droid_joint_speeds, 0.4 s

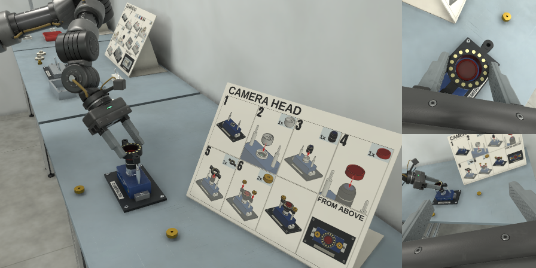R joints 54 75 -14 117 -56 20 -83, 513 -339 1173, 59 75 -30, 77 -64 -6, 110. L joints 107 28 -110 119 -52 -32 -29, 589 106 941, 63 -28 -72, -41 -91 0, 57. Torso joints 655. Camera 889 -715 1414, -13 88 -45, 99 15 0

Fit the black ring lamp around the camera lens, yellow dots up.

[0.00, 0.00, 0.00, 0.00, 0.00, 0.00, 0.00, 0.00, -0.06, 0.00, -0.01, -0.02, 0.03, -0.05, -0.04, 0.58, 0.000]
